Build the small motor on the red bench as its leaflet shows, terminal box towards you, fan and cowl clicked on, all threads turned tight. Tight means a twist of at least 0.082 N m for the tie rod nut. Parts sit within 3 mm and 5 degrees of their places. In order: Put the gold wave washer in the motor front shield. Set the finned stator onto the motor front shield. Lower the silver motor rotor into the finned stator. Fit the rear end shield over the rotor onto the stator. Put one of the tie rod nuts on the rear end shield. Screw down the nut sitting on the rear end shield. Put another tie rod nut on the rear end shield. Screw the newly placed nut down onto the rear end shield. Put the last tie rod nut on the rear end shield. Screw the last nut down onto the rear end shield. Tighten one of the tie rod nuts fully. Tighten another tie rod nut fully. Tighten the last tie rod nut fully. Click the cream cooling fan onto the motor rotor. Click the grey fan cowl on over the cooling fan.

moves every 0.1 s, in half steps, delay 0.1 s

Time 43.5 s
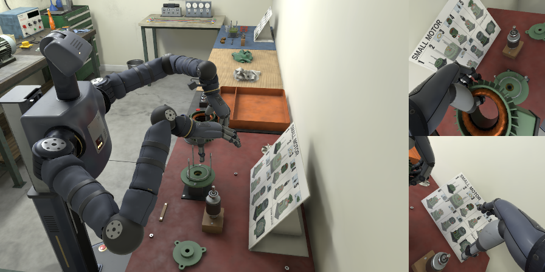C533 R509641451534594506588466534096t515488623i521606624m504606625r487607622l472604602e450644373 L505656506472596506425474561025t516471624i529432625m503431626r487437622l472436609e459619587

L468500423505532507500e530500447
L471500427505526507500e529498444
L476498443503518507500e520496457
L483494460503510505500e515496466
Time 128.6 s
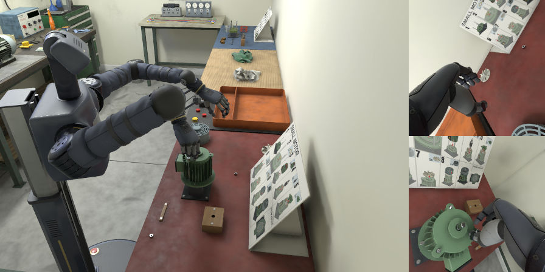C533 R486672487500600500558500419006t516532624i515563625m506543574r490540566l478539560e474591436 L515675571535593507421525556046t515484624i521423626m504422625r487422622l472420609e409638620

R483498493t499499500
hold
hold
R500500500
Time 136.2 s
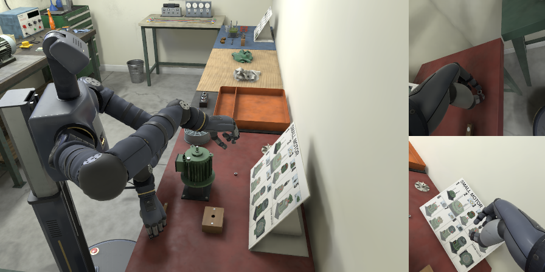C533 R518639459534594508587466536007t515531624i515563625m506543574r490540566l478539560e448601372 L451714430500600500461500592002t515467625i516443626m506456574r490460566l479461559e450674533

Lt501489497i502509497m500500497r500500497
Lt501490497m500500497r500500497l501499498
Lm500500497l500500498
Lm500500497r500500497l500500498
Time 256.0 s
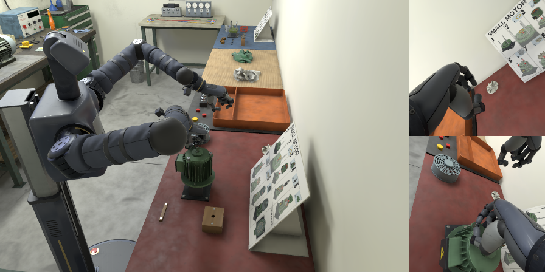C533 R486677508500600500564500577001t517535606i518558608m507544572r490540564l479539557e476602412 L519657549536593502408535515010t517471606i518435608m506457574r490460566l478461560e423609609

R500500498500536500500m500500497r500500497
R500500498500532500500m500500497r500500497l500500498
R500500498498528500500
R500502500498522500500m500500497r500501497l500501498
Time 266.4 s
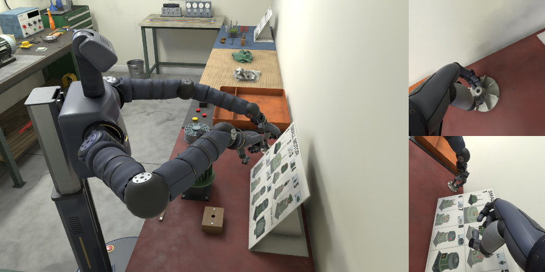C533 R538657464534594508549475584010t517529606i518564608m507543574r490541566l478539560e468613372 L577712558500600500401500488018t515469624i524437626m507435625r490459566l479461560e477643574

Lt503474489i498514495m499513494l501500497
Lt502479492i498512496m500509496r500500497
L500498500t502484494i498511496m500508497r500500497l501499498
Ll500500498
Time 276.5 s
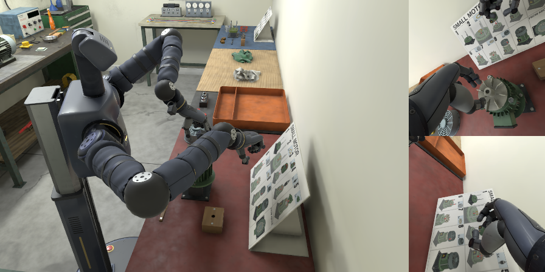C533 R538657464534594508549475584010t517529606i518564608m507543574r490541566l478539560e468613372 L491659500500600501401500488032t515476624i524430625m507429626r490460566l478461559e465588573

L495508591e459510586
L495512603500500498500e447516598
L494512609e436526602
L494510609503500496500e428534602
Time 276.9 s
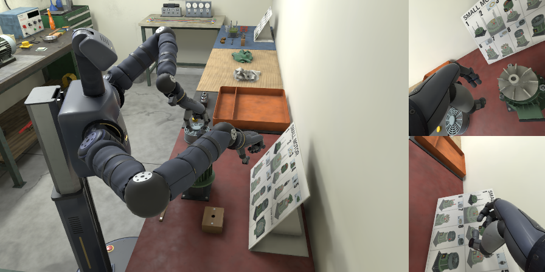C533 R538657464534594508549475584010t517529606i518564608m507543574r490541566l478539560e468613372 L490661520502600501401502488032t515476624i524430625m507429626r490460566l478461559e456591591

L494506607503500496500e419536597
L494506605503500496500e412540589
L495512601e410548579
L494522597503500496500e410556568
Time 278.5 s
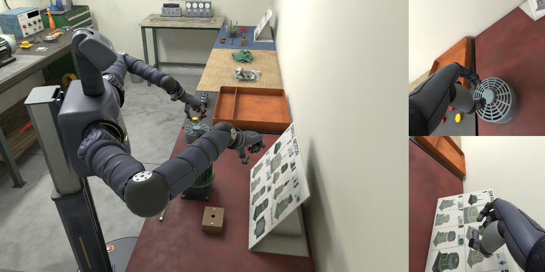C533 R538657464534594508549475584010t517529606i518564608m507543574r490541566l478539560e468613372 L487687586509600503401509488032t515476624i524430625m507429626r490460566l478461559e395629630

Lt500501500i500499500m500499500
L500502500t500510500i500491500m500491500
L502504502500500502500t500511500i500489500m500489500
L502508502
L504508503500500502500
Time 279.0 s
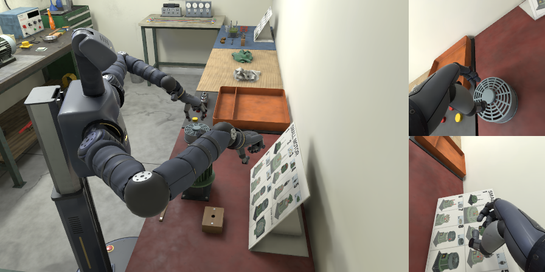C533 R538657464534594508549475584010t517529606i518564608m507543574r490541566l478539560e468613372 L487688586508600503401508488050t515485624i524421625m507420626r490460566l478461559e395629630

L502508502499500504500
R500500500 L502508502
L502508502500500502500
L502508502498500502500
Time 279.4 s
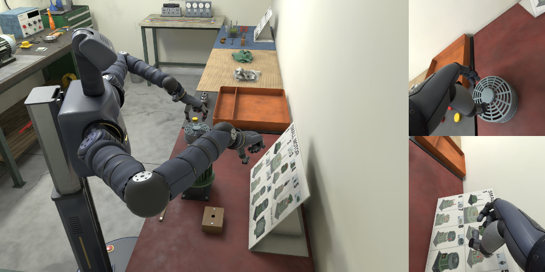C533 R538657464534594508549475584010t517529606i518564608m507543574r490541566l478539560e468613372 L488689587506600503401506488054t515487624i524419625m507418626r490460566l478461559e396629630

L504520503497500506500
L504538503496500509500
L502542502498500510500
L502536502
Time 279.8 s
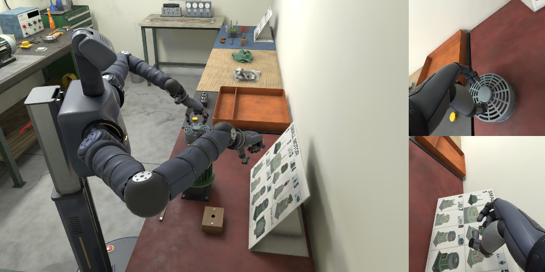C533 R538657464534594508549475584010t517529606i518564608m507543574r490541566l478539560e468613372 L488696587500600501401500488054t515487624i524419625m507418626r490460566l478461559e399629630

L500526500
L498518500
L498512500
hold
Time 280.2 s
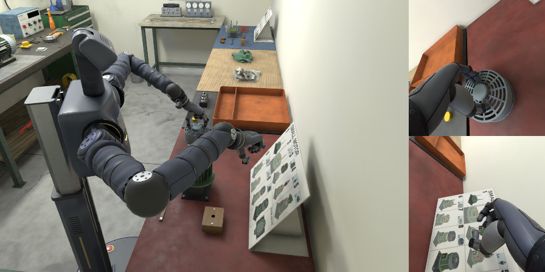C533 R538657464534594508549475584010t517529606i518564608m507543574r490541566l478539560e468613372 L488700587500600501401500488054t515487624i524419625m507418626r490460566l478461559e401629630

hold
L500500500t500498500i500501500m500501500
Lt500494500i500505500m500505500
hold
Lt500495500i500505500m500505500
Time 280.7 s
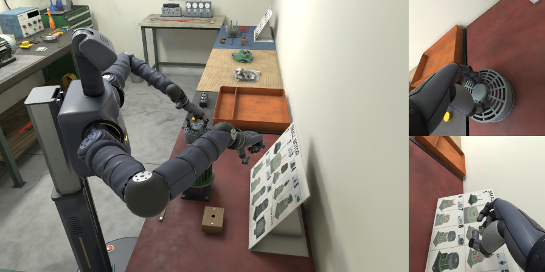C533 R538657464534594508549475584010t517529606i518564608m507543574r490541566l478539560e468613372 L488701587500600501401500488048t515484624i524421625m507421625r490460566l478461559e401629630

Lt500496500i500505500m500505500
Li500505500m500505500
Lt500497500i500504500m500505500
Lt500502500i500501500m500505500
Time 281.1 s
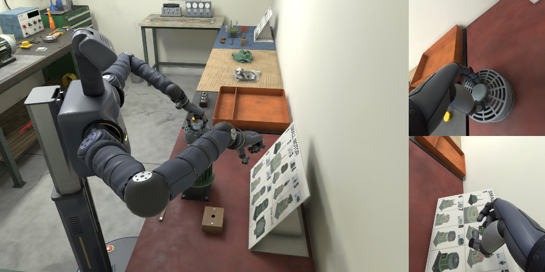C533 R538657464534594508549475584010t517529606i518564608m507543574r490541566l478539560e468613372 L488701587500600501401500488038t515480624i524427625m507427626r490460566l478461559e401629630

Lt500495499i500502500m500503499
Lt501483497i499507499m499507498r500500497l501499498
Lt502472493i499512497m499511496
Lt502476494m499510496r500500497l501499497
Lt502475493i499513497m500513496r500500497
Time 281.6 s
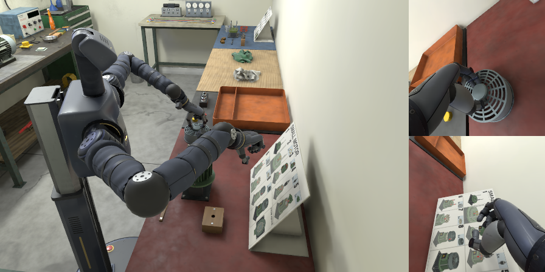C533 R538657464534594508549475584010t517529606i518564608m507543574r490541566l478539560e468613372 L488701587500600501401500488034t515478624i524429625m506429625r490460564l479460558e401629630

Li498513497r500500497l500500498
Lt502475493m500513496r500500497l500500498
Lt502474493i498514497r500500497l500500498
L500490500t503473492m500514495l500499498
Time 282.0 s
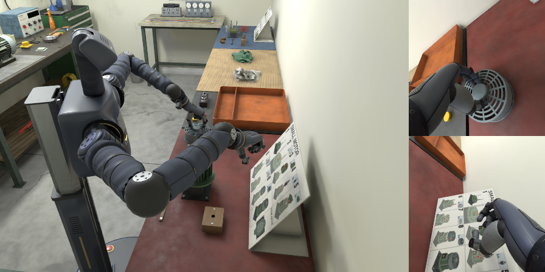C533 R538657464534594508549475584010t517529606i518564608m507543574r490541566l478539560e468613372 L488701587500600501401500488034t515478624i524429625m506429625r490460560l479460555e401629630

L500478500r500499497l500499498
L501460496t503472491i498514496l500499498
L500442490m499514495l500499498
L500424480r499499499
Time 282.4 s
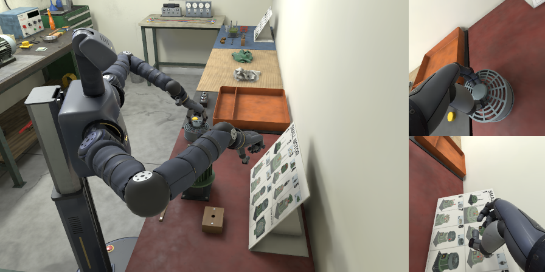C533 R538657464534594508549475584010t517529606i518564608m507543574r490541566l478539560e468613372 L488695587500600501401500488034t515478624i524429625m507429625r490459557l478459552e400629630

L502410466
L503404454
L502404445r500498499
L501406439
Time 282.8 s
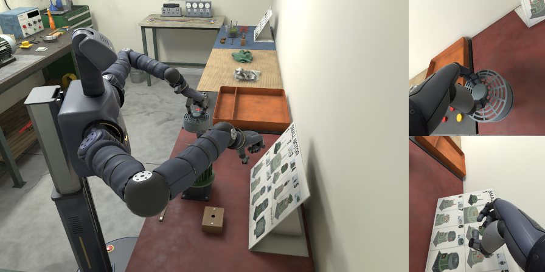C533 R538657464534594508549475584010t517529606i518564608m507543574r490541566l478539560e468613372 L488676579500600501401500488034t515478624i524429625m506429625r490458557l478458551e402625630

L502408435
L502412433e557438480
L503414429e556428474
L502420425
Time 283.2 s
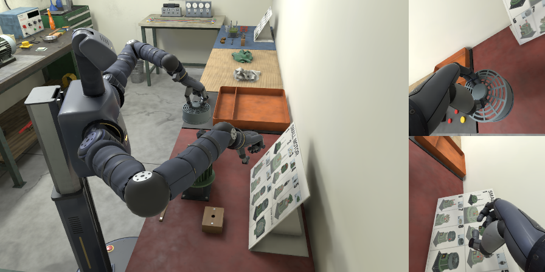C533 R538657464534594508549475584010t517529606i518564608m507543574r490541566l478539560e469613372 L489657565500600501401500488034t515478624i524429625m506429625r490457556l478458551e413614627

L501430419
L502446417
L504462417
L505480411t501472491i498515496e562442441
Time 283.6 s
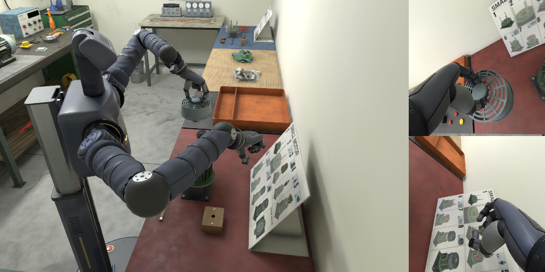C533 R538657464534594508549475584010t517529606i518564608m507543574r490541566l478539560e468613372 L489643548500600501401500488034t515478624i524429625m506429625r490457556l478458551e426600619

L502494403e566444429
L502502394e573450418
L502508391e574458410
L504512391e569464403
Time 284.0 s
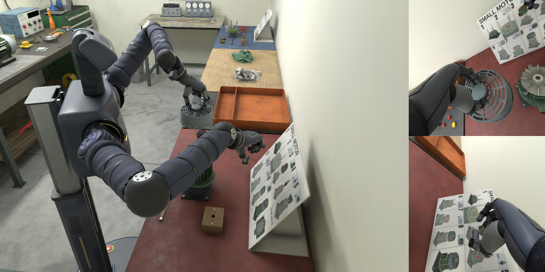C533 R538657464534594508549475584010t517529606i518564608m507543574r490541566l478539560e469613372 L490642527500600501401500488034t515478624i524429625m506429625r490457556l478458551e441588604

L504514393e562472400
L503512401e553480404
L500510413e541486414
L501508433e529492432
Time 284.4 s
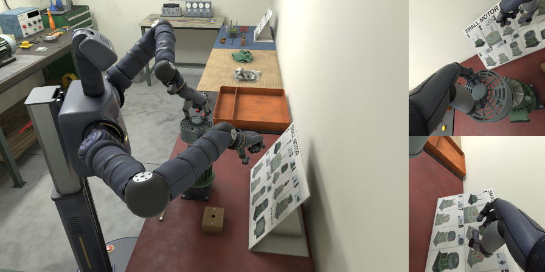C533 R538657464534594508549475584010t517529606i518564608m507543574r490541566l478539560e469613372 L491645504499600501401500488034t515478624i524429625m506429625r490457556l478458551e455581582

L501506453e519496453
L501504476e509498473
L500500492
hold
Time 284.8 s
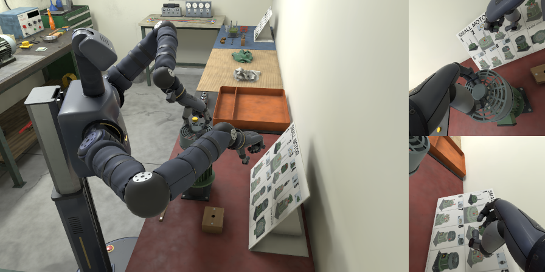C533 R538657464534594508549475584010t517529606i518564608m507543574r490541566l478539560e469613372 L491647495500600501401500488034t515478624i524429625m506429625r490457556l478458551e459580571

hold
L500502502
L500520502
L499538504
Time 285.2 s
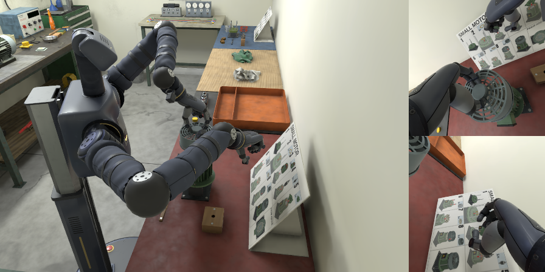C533 R538657464534594508549475584010t517529606i518564608m507543574r490541566l478539560e468613372 L491647496500600501401500488034t515478624i524429625m506429625r490457556l478458551e459580571

L500546502
L500544500
L498534500
L498524500
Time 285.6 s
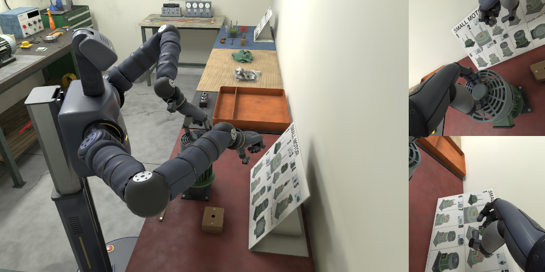C533 R538657464534594508549475584010t517529606i518564608m507543574r490541566l478539560e468613372 L491657496500600501401500488034t515478624i524429625m506429625r490457556l478458551e463584570

L500516500
L500514502
hold
hold
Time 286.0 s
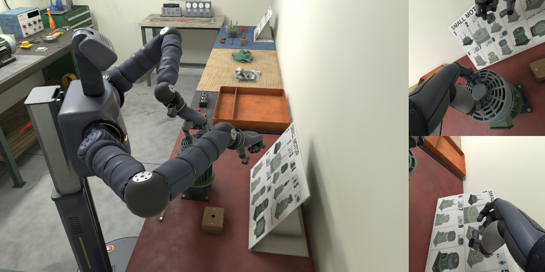C533 R538657464534594508549475584010t517529606i518564608m507543574r490541566l478539560e468613372 L491661496500600501401500488034t515478624i524429625m506429625r490457556l478458551e464586569

hold
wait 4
L498504500502500500500
L498510500504500499500
L498514500
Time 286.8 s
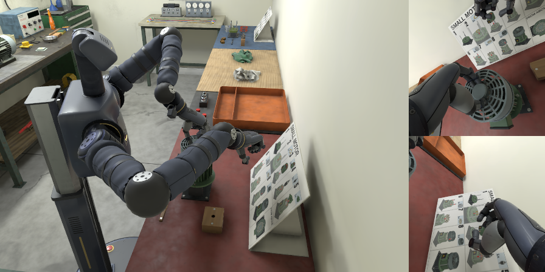C533 R538657464534594508549475584010t517529606i518564608m507543574r490541566l478539560e468613372 L491661496500600502401500488034t515478624i524429625m506429625r490457556l478458551e465586569

L498520502
L500524502
L499528504
Le505506495
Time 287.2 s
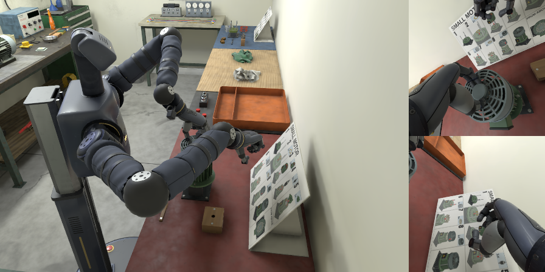C533 R537657464534594508549475584010t517529606i518564608m507543574r490541566l478539560e469613372 L491661496501600502401501488034t514478624i524429625m506429625r490457556l478458551e465586568

hold
hold
hold
L497516504
L498506502
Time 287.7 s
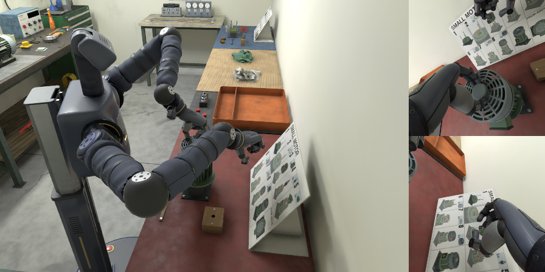C533 R537657464534594508549475584010t517529606i518564608m507543574r490541566l478539560e468613372 L491661496501600502401501488034t514478624i524429625m506429625r490457556l478458551e465586568

L498500502
L498494502
L497492504
hold
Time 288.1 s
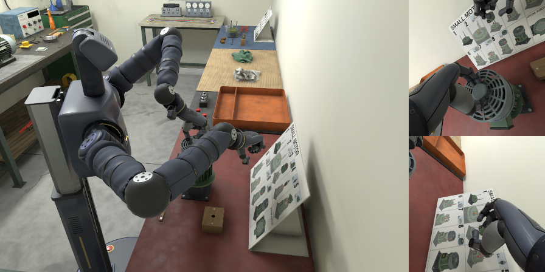C533 R538657464534594508549475584010t517529606i518564608m507543574r490541566l478539560e468613372 L491661496500600503401500488034t515478624i524429625m506429625r490457556l478458551e465586568

L498494502500500500500
hold
L498498502
hold
hold
hold
L498498502
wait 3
Lt502474493i498514497m500514495
Lt501487498i499507499m500507498
L498494502t500501500i500499500m499500500
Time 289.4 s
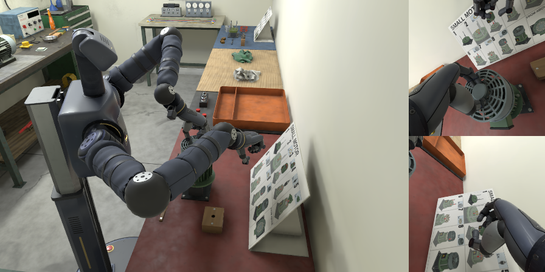C533 R538657464534594508549475584010t517529606i518564608m507543574r490541566l478539560e468613372 L491661496500600503401500488034t515478624i524429625m506429625r490457556l478458551e465586568

Lt500502500i500498500m500498500
Lt500503500i500498500m500498500
Lt500503500i500497500m500497500
Lt500508500i500492500m500492500r500502502l500501502
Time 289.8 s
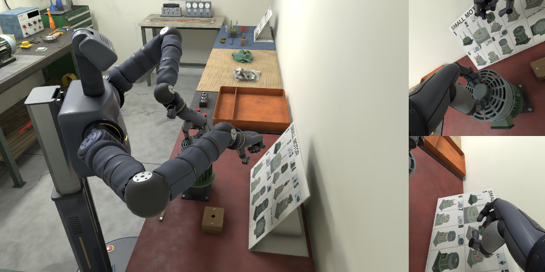C533 R538657464534594508549475584010t517529606i518564608m507543574r490541566l478539560e468613372 L491661496500600503401500488040t515480624i524425626m506426626r490457556l478458551e465585568

Li500491500r500503504l501502503
Li500496500r500502507l501502506
Ll500500504
Lr500500503l500500503
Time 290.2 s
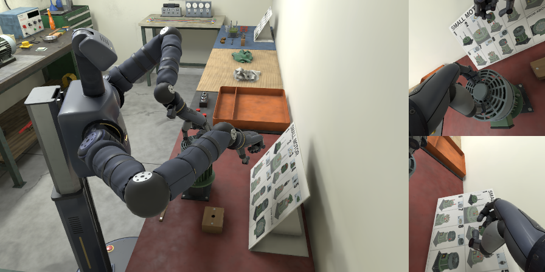C533 R538657464534594508549475584010t517529606i518564608m507543574r490541566l478539560e468613372 L491661496500600503401500488054t515487624i524418626m506418626r490460561l479460556e465585568

Lr500500502l500500502
Lr500500502
Lr500500502
L500498500r500500502l501500501
L500484502
L500462502
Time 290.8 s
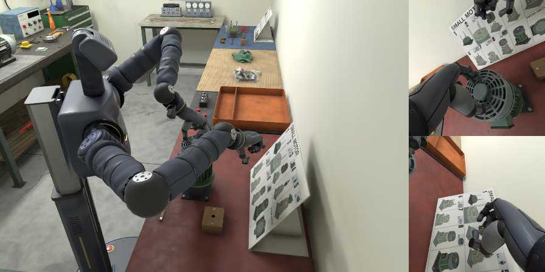C533 R538657464534594508549475584010t517529606i518564608m507543574r490541566l478539560e468613372 L491660496500600503401500488055t515488624i524419626m506418626r490459565l479460559e464585568

L504448511500502498500l500501501
L512444523501504496500
L523450541501506492500
L531458561502508490500
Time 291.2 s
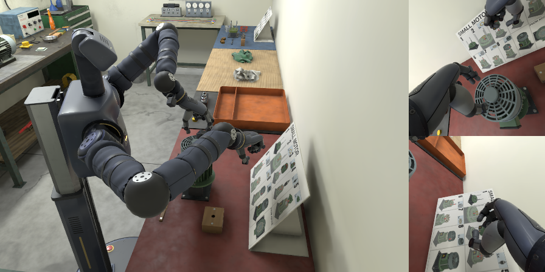C533 R538657464534594508549475584010t517529606i518564608m507543574r490541566l478539560e468613372 L492649499502600503401502490055t515488624i524419626m506418626r490460566l479461560e461582573

L538468578503512486500e460508582
L544478590503516482500e452518591
L545486594502518478500
L545490594503520476500
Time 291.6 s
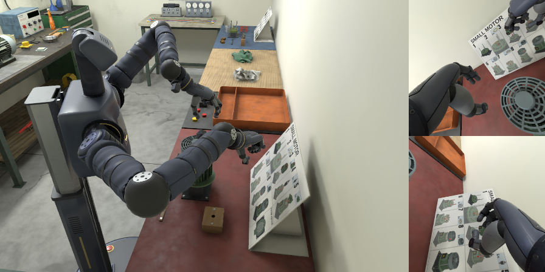C533 R538657464534594508549475584010t517529606i518564608m507543574r490541566l478539560e468613372 L502643516514599504401514500055t515488624i524419626m506418626r490460566l479461560e452584590

L547490594503518476500
L547490594500516480500e437552584
L544492590499512484500e438546568
L540492579500508488500
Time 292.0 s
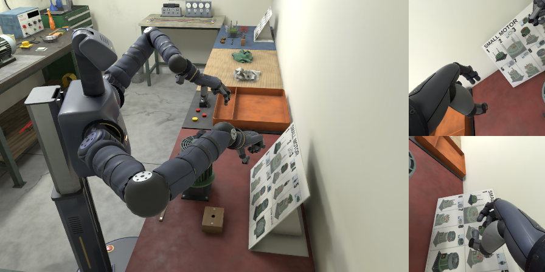C533 R538657464534594508549475584010t517529606i518564608m507543574r490541566l478539560e468613372 L512641536530595502405529513055t515488624i524419626m506418626r490460566l479461560e440595610

L533494563501506492500
L524494545
L515498527
hold
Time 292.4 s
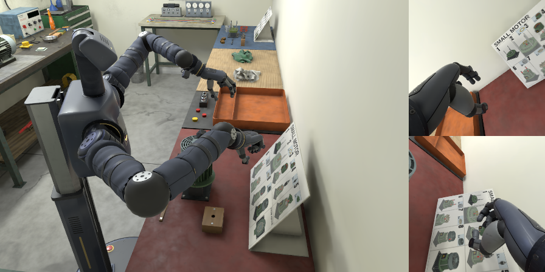C533 R538657464534594508549475584010t517529606i518564608m507543574r490541566l478539560e468613372 L519640549534594501407534516055t515488624i524419626m506418626r490460566l479461560e431602618

hold
hold
hold
hold
L500500498
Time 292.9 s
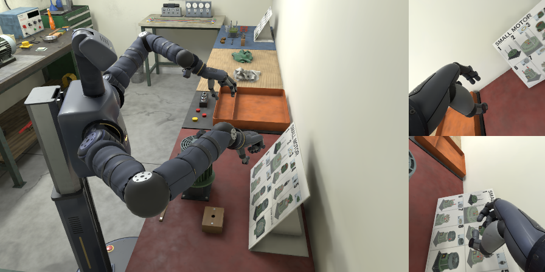C533 R538657464534594508549475584010t517529606i518564608m507543574r490541566l478539560e468613372 L519640549534594501407534516055t515488624i524419626m506418626r490460566l479461560e431602618

hold
hold
hold
hold
